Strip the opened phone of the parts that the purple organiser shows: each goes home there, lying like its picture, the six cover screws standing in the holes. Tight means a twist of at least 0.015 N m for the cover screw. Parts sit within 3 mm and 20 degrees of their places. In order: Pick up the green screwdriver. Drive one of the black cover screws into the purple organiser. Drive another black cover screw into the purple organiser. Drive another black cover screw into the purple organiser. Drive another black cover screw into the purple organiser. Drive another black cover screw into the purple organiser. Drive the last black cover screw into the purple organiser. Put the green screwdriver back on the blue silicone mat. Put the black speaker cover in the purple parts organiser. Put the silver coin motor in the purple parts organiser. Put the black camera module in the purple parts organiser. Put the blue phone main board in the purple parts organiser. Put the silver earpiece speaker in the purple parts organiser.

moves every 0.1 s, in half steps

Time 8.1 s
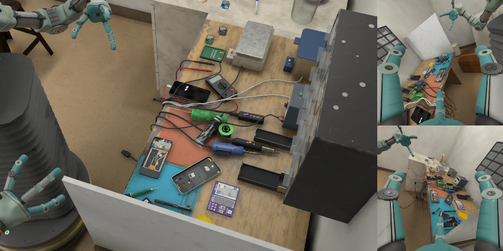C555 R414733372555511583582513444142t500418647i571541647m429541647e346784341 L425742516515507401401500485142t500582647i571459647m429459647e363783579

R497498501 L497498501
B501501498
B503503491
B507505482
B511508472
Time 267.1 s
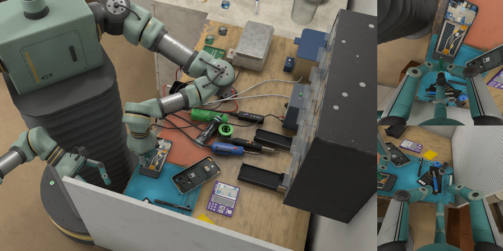C555 R438782389578550463450515415036t500474646i523513647m478512646e354729357 L467794424501600500580500561006t500514646i509496646m492497646e525736464

L501504498499352502500
L501504498499354502500e504486498
L502504501500352500500
L503504499500352500500
L504504501500352500500e504484498
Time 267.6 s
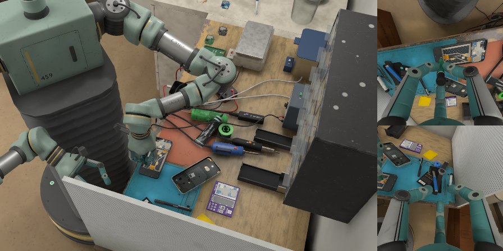C555 R438782389578550463450515415036t500474646i523513647m478512646e354729357 L468794424500600500485500599006t500514646i509496646m492497646e526731462

L504504501500352500500
L504504505500352500500
L504502505500360500500
L502496504500400500500e505492503
L501492503
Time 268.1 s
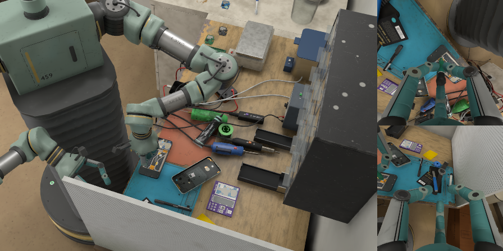C555 R438782389578550463450515415036t500474646i523513647m478512646e354729357 L469794424500600500412500547006t500514646i509496646m492497646e527727462

hold
L498492503t500471481i475521477m523519480
Lt500474484i479519482m518517485
hold
Lt500473483m519517484
Lt500471482
hold
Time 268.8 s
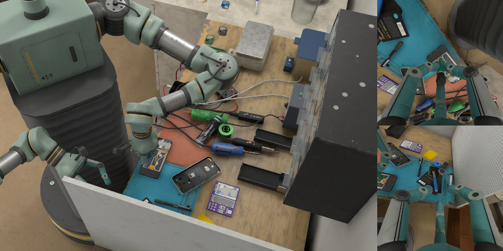C555 R438782389578550463450515415036t500474646i523513647m478512646e354729357 L469793424500600500410500544007t500514646i510495647m492497646e527727462

L500498500
hold
hold
L499498502
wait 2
L497496501500546500500
L497494501500594500500
L494494501500634500500
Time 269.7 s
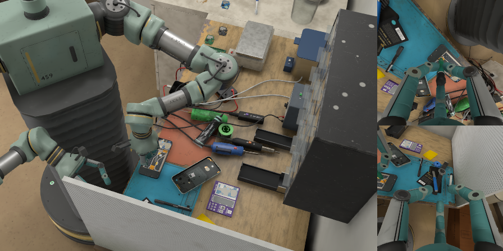C555 R438782389578550463450515415036t500474646i523513647m478512646e354729357 L469793424500600500421500561007t500514646i510495647m492497646e527727462

L494494501500644500500t500469479i475521477m523519480
L494496501500646500500t500467477i472523474m526520477e495526504
L493498503500646500500t500466475i469524469m529522472
L495498504500646500500t500467476
L495498504500646500500e496528507
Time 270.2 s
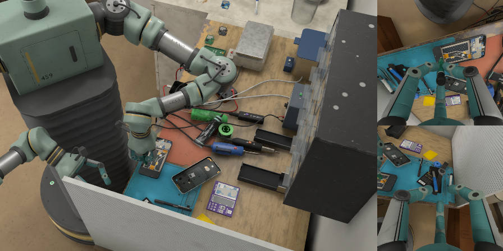C555 R438782389578550463450515415036t500474646i523513647m478512646e354729357 L468793424500600500515500599006t500514646i509496647m492497646e526732463

L497498505500646500500i469524470
L497498505500646500500
L497498505500646500500e493528507
L498498506500646500500
L498498506500646500500
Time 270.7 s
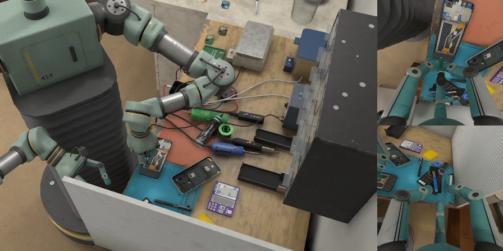C555 R438782389578550463450515415036t500474646i523513647m478512646e354729357 L468793425500600500594500535006t500514646i509496647m492497646e525737464

L500498507500646500500e492530512
L501496506500646500500
L502498504500644500500e491536513
L503498502500644500500
L502498504500646500500
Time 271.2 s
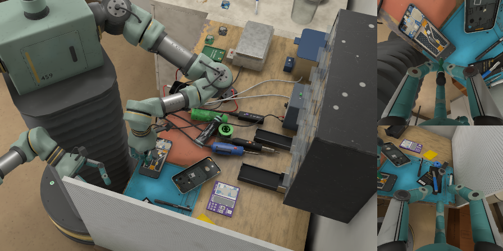C555 R438782389578550463450515415036t500474646i523513647m478512646e354729357 L468793425500600500576500435006t500514646i509496647m492497646e523743467

L503496502498646499500e488534511
L502496501500646500500
L503498499500646500500
L503498499500646500500e480538509
L501498498500646500500
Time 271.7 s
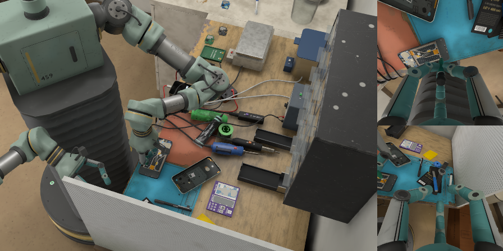C555 R438782389578550463450515415036t500474646i523513647m478512646e354729357 L469793425500600500479500402006t500514646i509496647m492497646e521750469

L501498498500646500500
L499498497498646499500e476540504
L499498497500638500500
L498500499500598500500
L500502500500552500500
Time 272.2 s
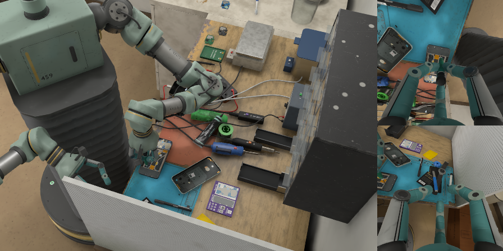C555 R438782389578550463450515415036t500474646i523513647m478512646e354729357 L469793425500600500406500465006t500514646i509496647m492497646e516757470

hold
Lt500471481i475521477m523519480
Lt500474484i479520482m519517484
hold
Lt500473483
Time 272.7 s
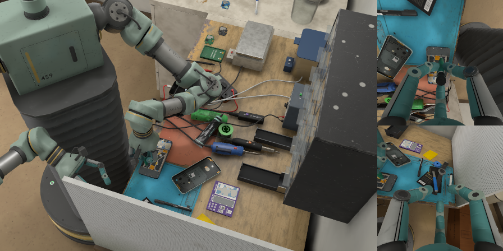C555 R438782389578550463450515415036t500474646i523513647m478512646e354729357 L469793424500600500404500472007t500514646i510496647m492497646e516758471

Lt500471481
hold
Lt500472482
Le503496499
L496500502
L496504502e504494501
L498506503500492500500e503496502
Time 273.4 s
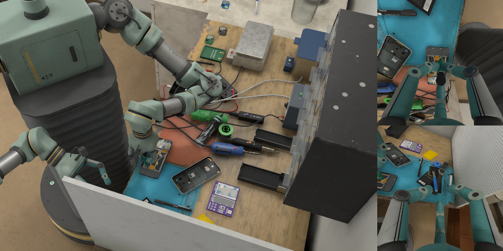C555 R438782389578550463450515415036t500474646i523513647m478512646e354729357 L469794425500600500404500472007t500514646i510495647m492497646e516758470

L498504503500452500500e509488501
L499504504500406500500t500470480i475521477m522519480
L499504504500370500500t500468477i472522473m526520476
L498504506500358500500t500466476i469524469m529522472e518470498
L496504507500354500500
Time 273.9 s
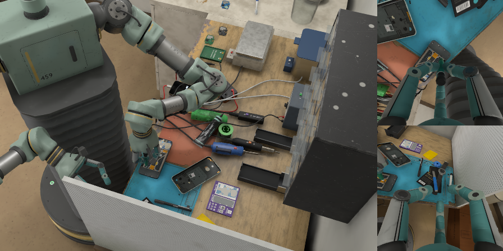C555 R438782389578550463450515415036t500474646i523513647m478512646e354729357 L469794425500600500447500415006t500514646i510496646m492497646e520752470

L496504507500354500500t500467476m528522473e513474494
L497504505500352500500e512474493
L495504504500352500500
L493504503502352501500
L494504501502352501500e507476490
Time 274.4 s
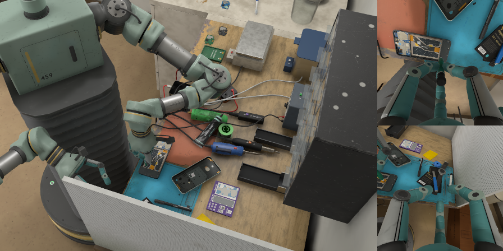C555 R438782389578550463450515415036t500474646i523513647m478512646e354729357 L468794425500600500549500413006t500514646i509496646m492497646e523745468

L494504501500352500500
L496504502500352500500
L497504501500352500500e505480492
L497504501500352500500
L497504498500352500500
